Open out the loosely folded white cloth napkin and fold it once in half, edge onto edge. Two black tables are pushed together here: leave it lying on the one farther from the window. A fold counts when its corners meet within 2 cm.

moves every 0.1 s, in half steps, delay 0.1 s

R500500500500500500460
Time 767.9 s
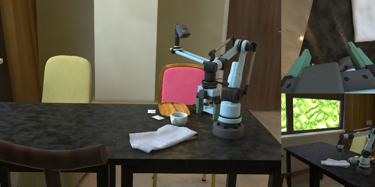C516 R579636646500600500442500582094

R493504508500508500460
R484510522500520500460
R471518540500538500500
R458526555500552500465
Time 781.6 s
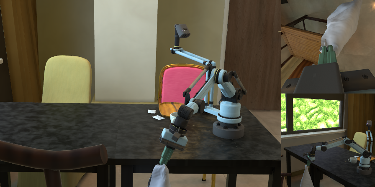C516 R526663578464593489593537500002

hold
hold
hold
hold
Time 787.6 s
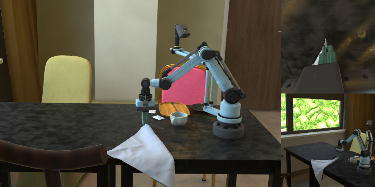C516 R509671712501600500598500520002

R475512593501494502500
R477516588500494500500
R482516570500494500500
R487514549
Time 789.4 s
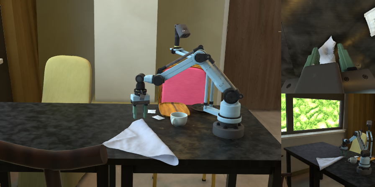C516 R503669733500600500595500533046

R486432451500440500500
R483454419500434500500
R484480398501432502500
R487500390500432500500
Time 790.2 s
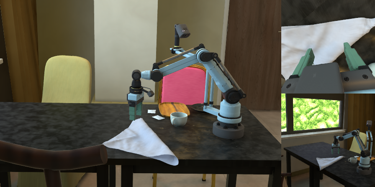C516 R497659698500600501531499595075

R488512387498430501500
R488512387500432500500
R487514395500438500500
R489520407500446500500
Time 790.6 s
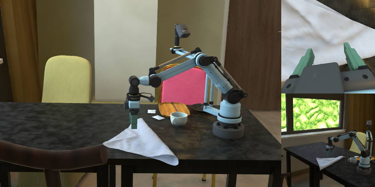C516 R495662675500600501483499599075

R492532430498466501500
R495544451
R497552477
R500550491
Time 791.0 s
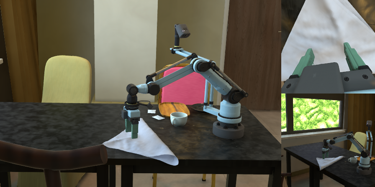C516 R493669661500600500463500593075

R500538500
R500526500
R500520500
R497516499
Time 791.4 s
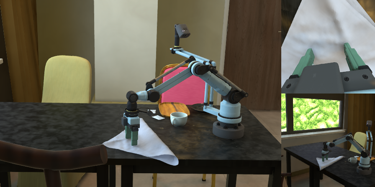C516 R493676661499600500464500593075

R486510494502504499500
R476504488502506499500
R466504481500508500500
R463504481498510501500
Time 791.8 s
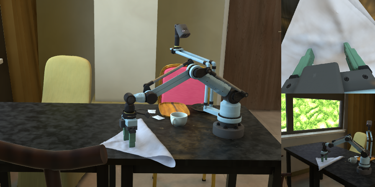C516 R490678659500600501466500594075

R463504481498508501500
R469504482500508500500
R480504488
R490500494
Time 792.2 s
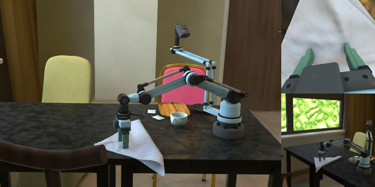C516 R484678656500600501472500596075

R496484497
R495464498498500501490
R485440497499500503490
R465428493499500507464
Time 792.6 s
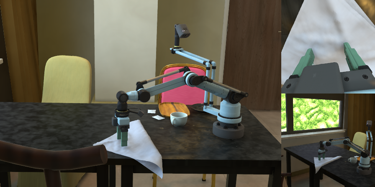C516 R482673655500600500472500596075

R432448485493502526500
R402474480488504547500
R395494479485504555500
R402500480486504552500
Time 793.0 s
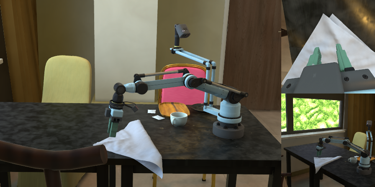C516 R468664652479598495474500596039

R423502485489502539500
R448502490492502529500
R473502496
R490502498
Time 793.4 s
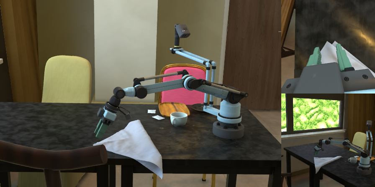C516 R454664649455589489475500597039

hold
hold
R500500500
R499508498499500503500
R496520497
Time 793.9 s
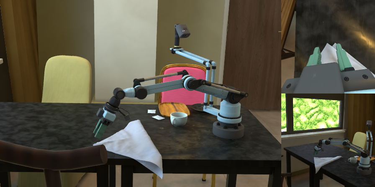C516 R453665649454588488475500597039

R496534496499502503500
R495542494500502504500
R495540494
R496530497499500503500
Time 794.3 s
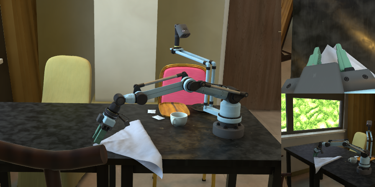C516 R452672648452587489476500597039

R499524498
R500520500
R500514500
hold
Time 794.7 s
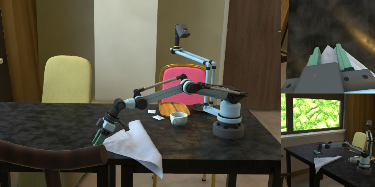C516 R452676648451586488476500597039

R500506500500500500490
R500506500500500500490
R500506500499500498490
hold
hold
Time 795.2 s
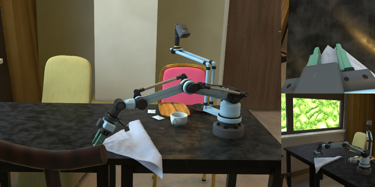C516 R452676648451587489476500597030

R500506500500500500490
R500506500500500500490
R501506497499500498490
hold
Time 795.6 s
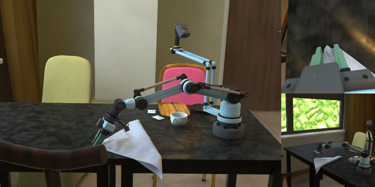C516 R452676648451586489476499597030

hold
R500506500498500501490
R500506500498500501490
R501506497499500498495
